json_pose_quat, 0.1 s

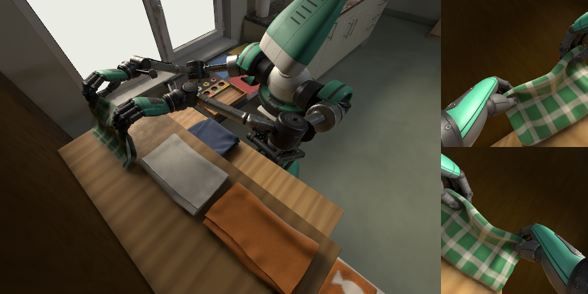R 738 -278 508, 80 29 -53, 50 17 85, 0, tips 17 62 119, 21 77 126, 4 76 125, -13 72 121, -28 74 109. L 715 -99 513, 85 -7 -53, -52 3 -85, 0, tips 17 -60 120, 21 -75 125, 4 -74 125, -13 -72 122, -28 -74 109. Base. Camera 726 408 949, -33 -48 -81, -78 63 -6
{"right": {"position": [0.738, -0.278, 0.508], "rotation": [0.277, 0.506, 0.712, 0.399], "gripper": 0.000, "thumb": [0.017, 0.062, 0.119], "index": [0.021, 0.077, 0.126], "middle": [0.004, 0.076, 0.125], "ring": [-0.013, 0.072, 0.121], "little": [-0.028, 0.074, 0.109]}, "left": {"position": [0.715, -0.099, 0.513], "rotation": [0.329, -0.596, 0.638, -0.359], "gripper": 0.000, "thumb": [0.017, -0.060, 0.120], "index": [0.021, -0.075, 0.125], "middle": [0.004, -0.074, 0.125], "ring": [-0.013, -0.072, 0.122], "little": [-0.028, -0.074, 0.109]}, "base": [0.000, 0.000, 0.000]}

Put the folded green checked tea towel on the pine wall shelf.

{"right": {"position": [0.729, -0.278, 0.502], "rotation": [0.272, 0.507, 0.715, 0.397], "thumb": [0.018, 0.072, 0.113], "index": [0.021, 0.064, 0.123], "middle": [0.004, 0.070, 0.124], "ring": [-0.013, 0.071, 0.121]}, "left": {"position": [0.707, -0.100, 0.507], "rotation": [0.326, -0.598, 0.638, -0.359], "thumb": [0.018, -0.073, 0.113], "index": [0.021, -0.065, 0.124], "middle": [0.005, -0.069, 0.124], "ring": [-0.013, -0.073, 0.122]}}
